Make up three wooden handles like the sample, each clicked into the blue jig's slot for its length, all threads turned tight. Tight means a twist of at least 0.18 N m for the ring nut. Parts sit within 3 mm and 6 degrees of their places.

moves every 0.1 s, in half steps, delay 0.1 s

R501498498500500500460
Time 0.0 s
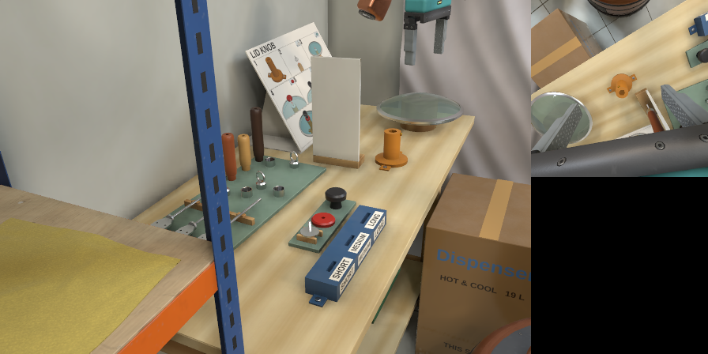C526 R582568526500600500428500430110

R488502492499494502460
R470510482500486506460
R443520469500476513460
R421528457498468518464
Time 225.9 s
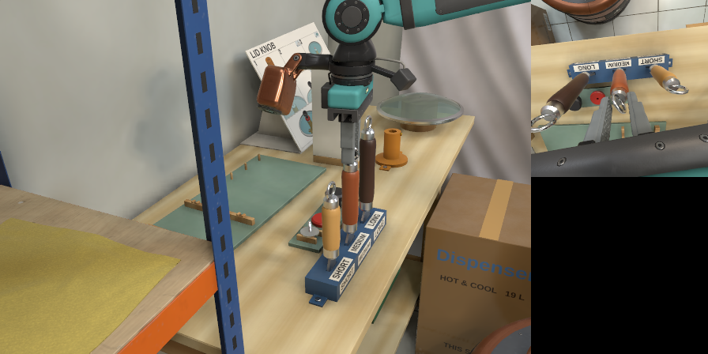C526 R529587443500600500462500408004

hold
hold
hold
hold
R501498498500540500505
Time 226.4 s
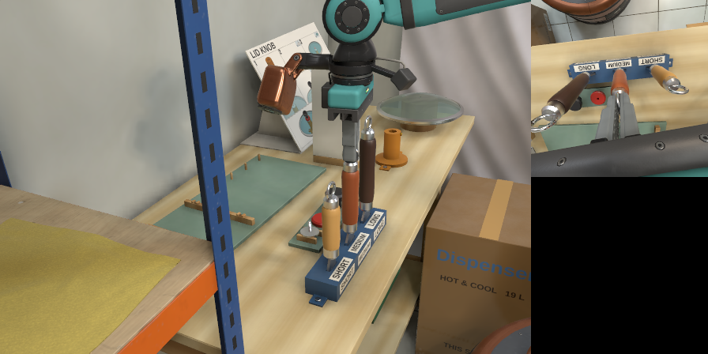C526 R529587443500600500461500408004

R501498498500582500500
R501498498500618500500
R503498499500634500500
R503498499500640500500
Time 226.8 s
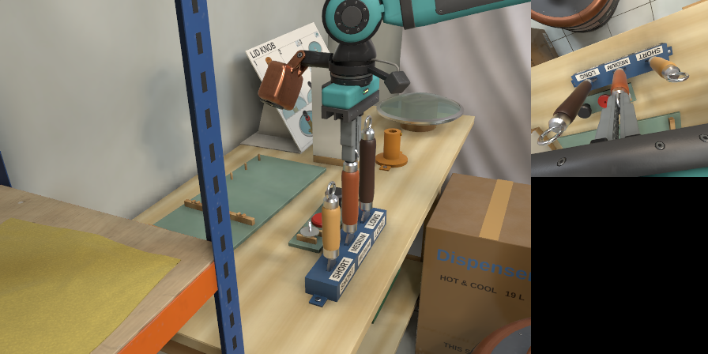C526 R529587443500600500429500430004

R501498498500642500500
R501498498500642500500
R501498498500640500500
R501498498500634500500
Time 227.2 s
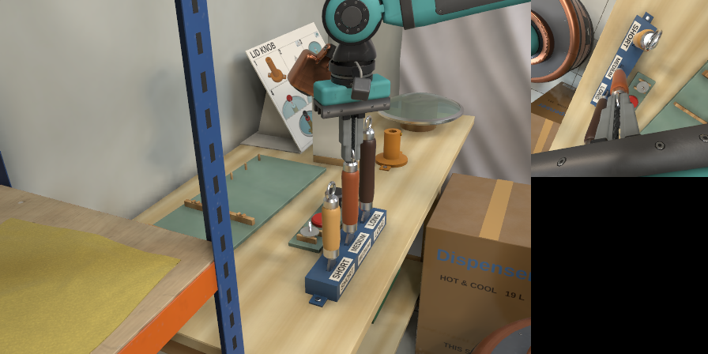C526 R529587443500600500400500496005

R501498498499626502500
R501498498499612502500
R501498498499596502500
R501498498500568500505
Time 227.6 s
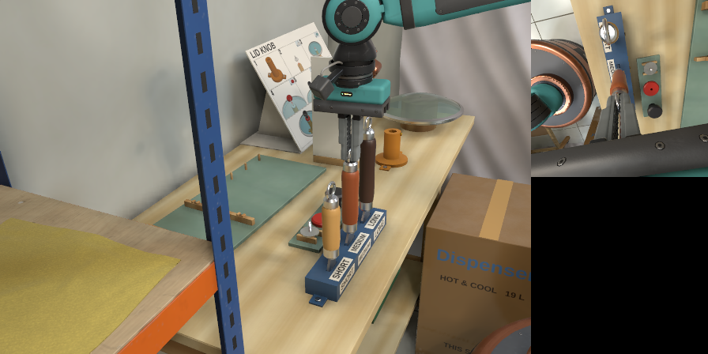C526 R529587443500600501414500551006

R503498499498540499505
R503498499500520500505
hold
R503498499500506500505
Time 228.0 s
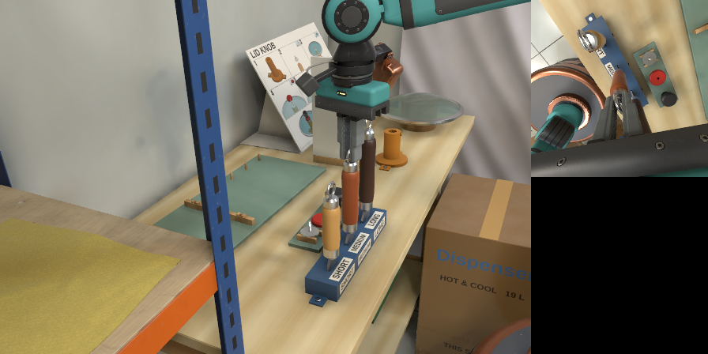C526 R529587443500600500431500573010

hold
hold
hold
R503498499500502500526
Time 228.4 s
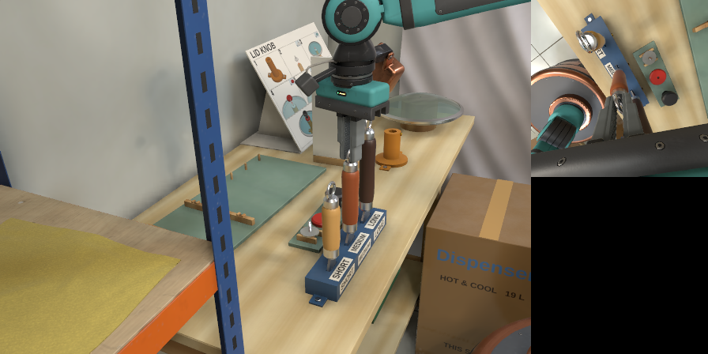C526 R529587443500600500432500573010

hold
hold
hold
R502480501
R502452501
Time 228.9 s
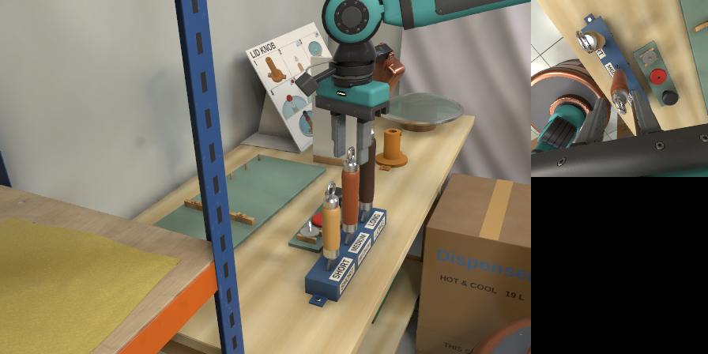C526 R529587443500600500433500574036

R513416498500500500540
R534390492499500502540
R554384488500500500540
R568394484500500500540
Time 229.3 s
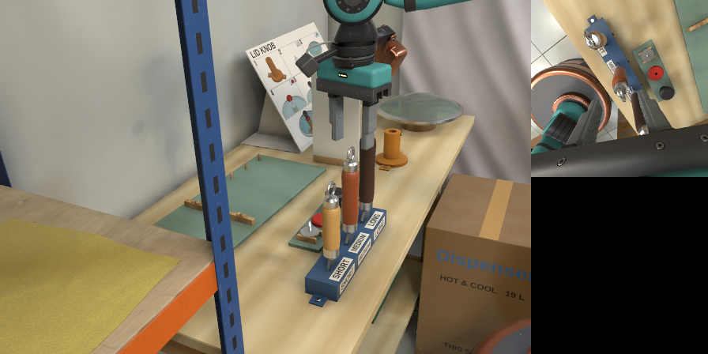C526 R531575442500600500433500574072

R561422486500500500530
R541454490
hold
hold
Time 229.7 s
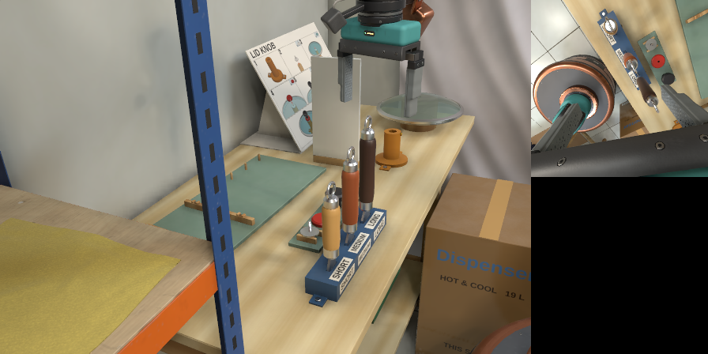C526 R539564441500600500433500574110

hold
hold
hold
hold
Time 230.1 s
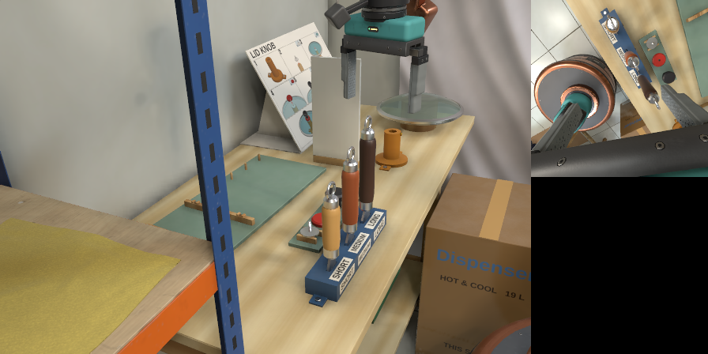C526 R540563441500600500433500574110

hold
hold
hold
hold
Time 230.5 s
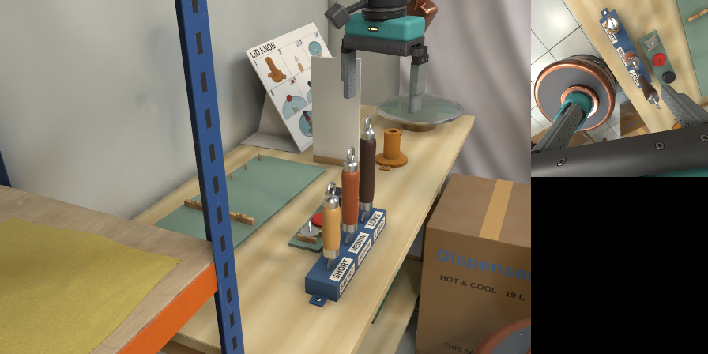C526 R540563441500600500433500574110

done
